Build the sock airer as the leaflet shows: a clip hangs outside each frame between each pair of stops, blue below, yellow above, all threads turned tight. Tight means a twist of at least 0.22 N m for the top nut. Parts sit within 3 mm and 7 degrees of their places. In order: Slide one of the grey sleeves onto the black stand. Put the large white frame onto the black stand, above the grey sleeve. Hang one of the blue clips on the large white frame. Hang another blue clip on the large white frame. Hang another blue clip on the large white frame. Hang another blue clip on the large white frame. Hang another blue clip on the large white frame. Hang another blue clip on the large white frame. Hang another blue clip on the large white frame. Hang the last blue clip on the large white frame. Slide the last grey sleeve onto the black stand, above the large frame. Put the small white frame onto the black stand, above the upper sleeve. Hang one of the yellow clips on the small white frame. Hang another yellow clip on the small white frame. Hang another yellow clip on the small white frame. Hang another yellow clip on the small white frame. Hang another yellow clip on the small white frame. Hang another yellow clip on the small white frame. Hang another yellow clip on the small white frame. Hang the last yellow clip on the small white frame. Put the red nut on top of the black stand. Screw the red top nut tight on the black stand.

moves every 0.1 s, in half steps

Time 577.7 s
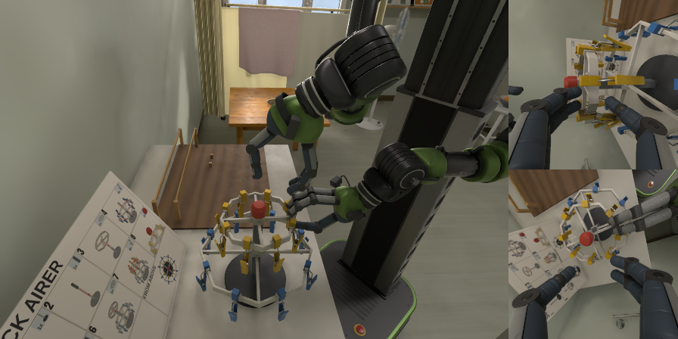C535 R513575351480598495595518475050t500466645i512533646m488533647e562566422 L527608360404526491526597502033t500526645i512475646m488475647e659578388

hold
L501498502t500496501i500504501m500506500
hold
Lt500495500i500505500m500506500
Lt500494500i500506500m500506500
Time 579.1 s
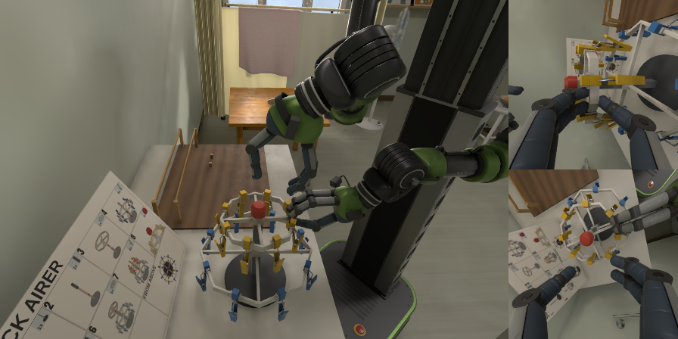C535 R513575351480598495595518475050t500466645i512533646m488533647e561566422 L527608360404526491525597502010t500514645i512486646m488487647e659578388

hold
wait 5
L502500499500502500500
L501500497500504500500
L503498497500506500500
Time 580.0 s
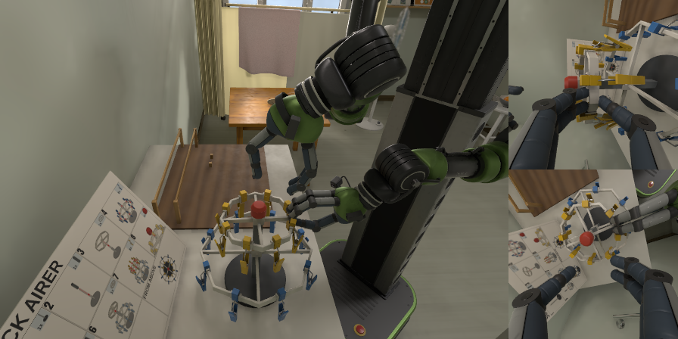C535 R513575351480598495595518475050t500466645i512533646m488533647e562566422 L527608360404525492525597502010t500514645i512486646m488487647e659578388

L503498497499506498500
hold
hold
L502500499500500500500
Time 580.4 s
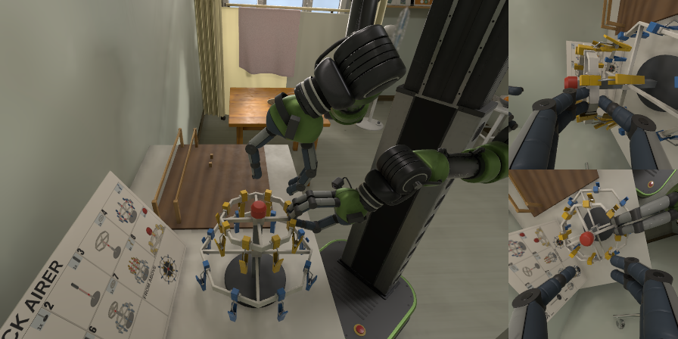C535 R513575351480598495595518475050t500466645i512533646m488533647e561566422 L527608359404526494526597501010t500514645i512486646m488487647e659578389

hold
hold
hold
L501498502
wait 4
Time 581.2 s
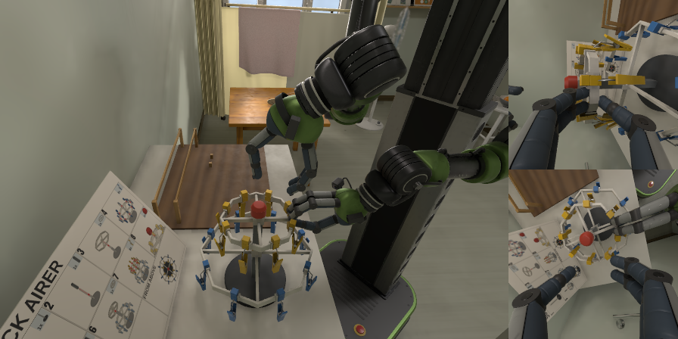C535 R513575351480598495595518475050t500466645i512533646m488533647e561566422 L527608359403526494526597501010t500514645i512487646m488487647e659578389

hold
hold
hold
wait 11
Lt500494497i500504498m500506498
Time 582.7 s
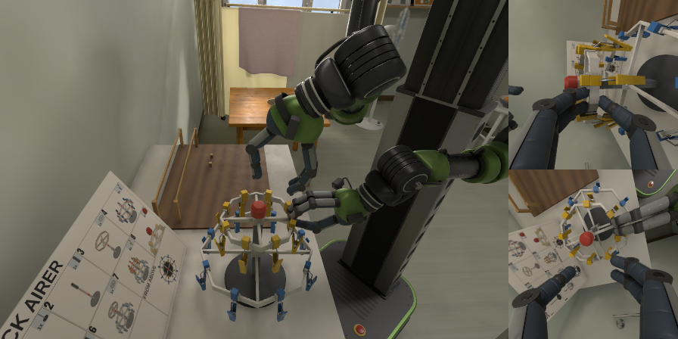C535 R513575351480598495595518475050t500466645i512533646m488533647e562566422 L527608359403526494525597501010t500514645i512487646m488487647e659578389

Lt500499500i500501500m500501500
Lt500501500i500498500m500498500
Lt500502500i500497500m500497500
L501500502t500503500i500496500m500496500
Lt500508500i500492500m500491500
Lt500509500i500490500m500489500
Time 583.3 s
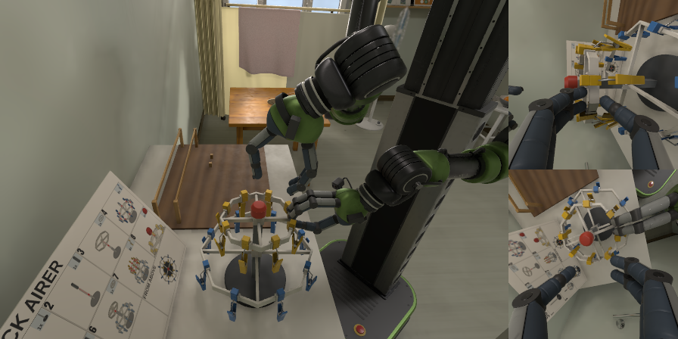C535 R513575351480598495595518475050t500466645i512533646m488533647e562566422 L527608359404526494526597501020t500519646i512482647m488482647e659578389

Li500493500m500493500
hold
hold
L508496503
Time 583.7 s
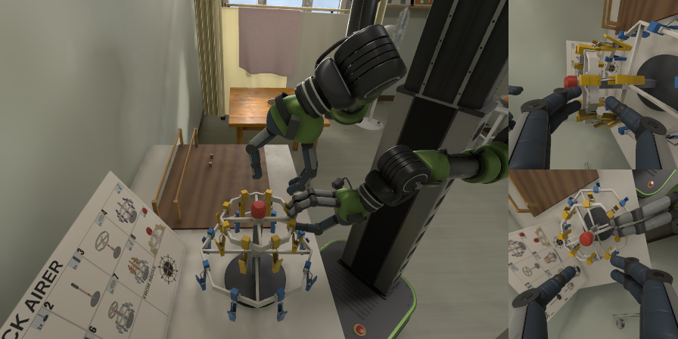C535 R513575351480598495595518475050t500466645i512533646m488533647e562566422 L527608359404526494526597501034t500526646i512475647m488475647e659578389

L519494503
L536494506
L553500507500498500500
L567524507500492500500
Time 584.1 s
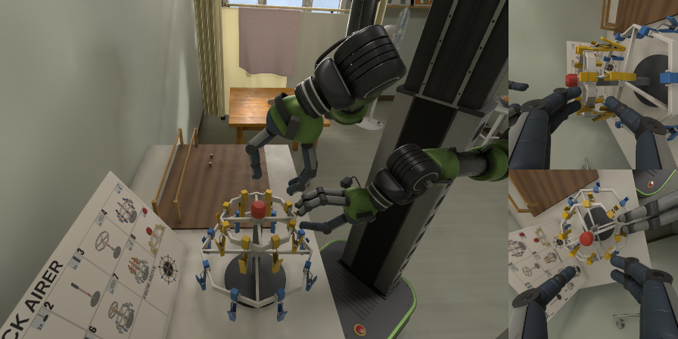C535 R513575351480598495595518475050t500466645i512533646m488533647e562566422 L533608360404526494526597501034t500526646i512475647m488475647e663578390

L571560507500486500500
L568596509500482500500
L561618510500480500500
L544614506500482500500
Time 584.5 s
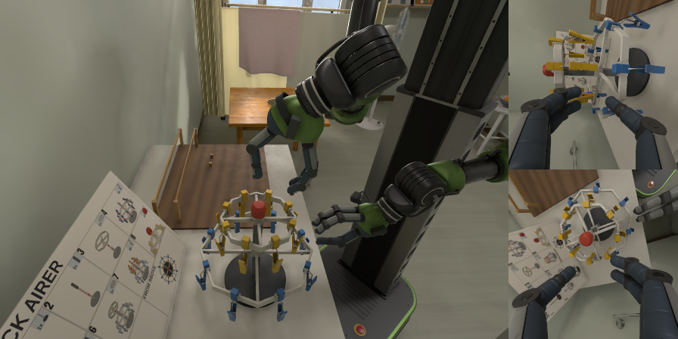C535 R513575351480598495595518475050t500466645i512533646m488533647e561566422 L545624360405526484526597504034t500526646i512475647m488475647e674575393

L516592502498488501500
L488560497498492501500
L467534495
L464518494
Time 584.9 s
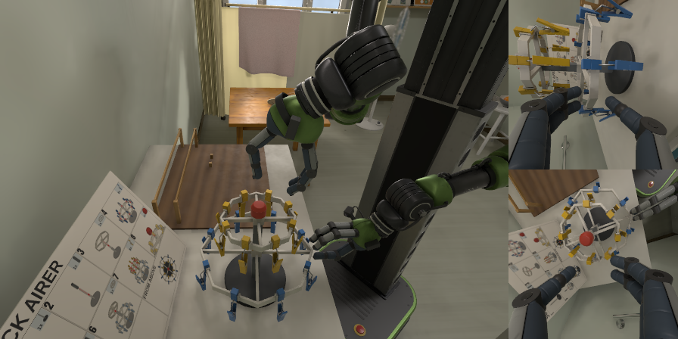C535 R513575351480598495595518475050t500466645i512533646m488533647e561566422 L543635359406525479525597505034t500526646i512475647m488475647e671576391

L472508495
L484504498
hold
hold
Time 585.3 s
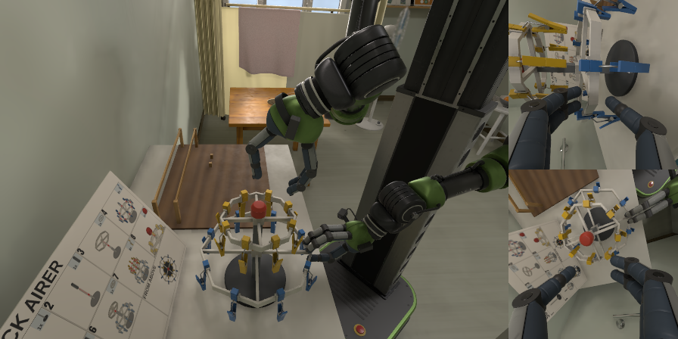C535 R513575351480598495595518475050t500466645i512533646m488533647e561566422 L540636359406525479525597505034t500526646i512475647m488475647e667577390

hold
L501498502
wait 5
L500500500t500495500i500505500m500506500
hold
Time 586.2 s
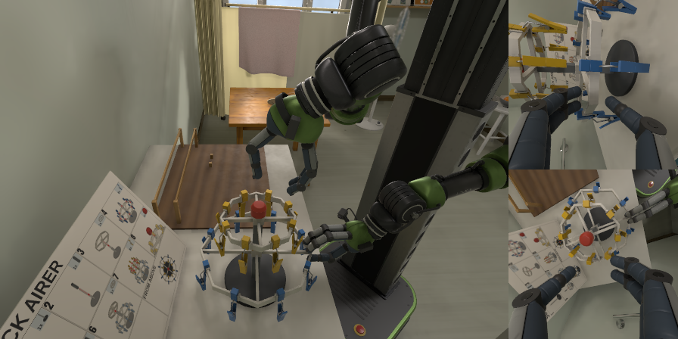C535 R513575351480598495595518475050t500466645i512533646m488533647e561566422 L540636359406526479525597505032t500525646i512476647m488476647e667577390

Lt500495500i500505500m500506500
L501498502t500494500i500505500m500506500
Lt500495500i500505500m500506500
Lt500495500i500505500m500506500
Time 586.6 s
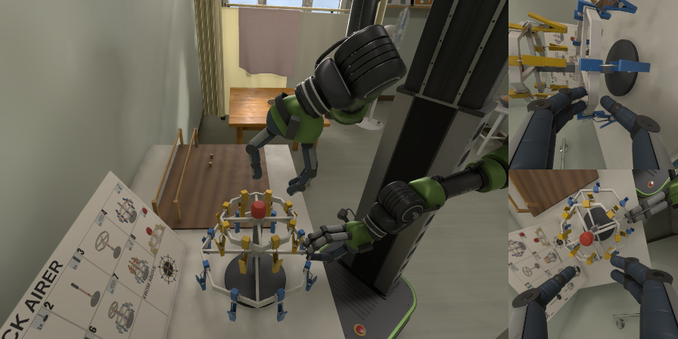C535 R513575351480598495595518475050t500466645i512533646m488533647e561566422 L540636358406526479525597505020t500519646i512481647m488483647e667577390

Lt500494500i500505500m500501500
Lt500495500i500505500m500501499
Lt500494500i500505500
Lt500497499i500502500m500504499
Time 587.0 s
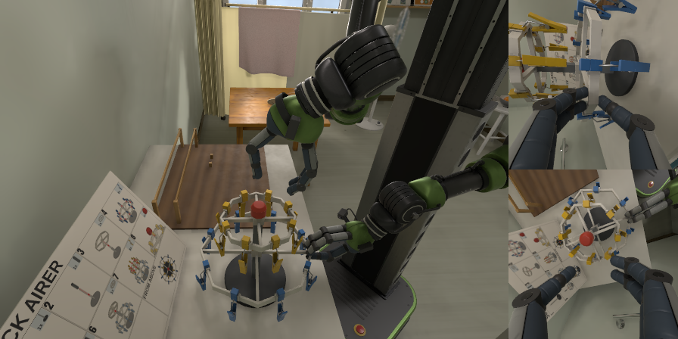C535 R513575351480598495595518475050t500466645i512533646m488533647e561566422 L540636359406526479525597505012t500514646i512486647m488484647e667577390

Lt500493497i500505498m500508498
Lt500489494i500509496m500512496
Lt500487493i500510495m500513495
Lt500487494i500510496m500513495
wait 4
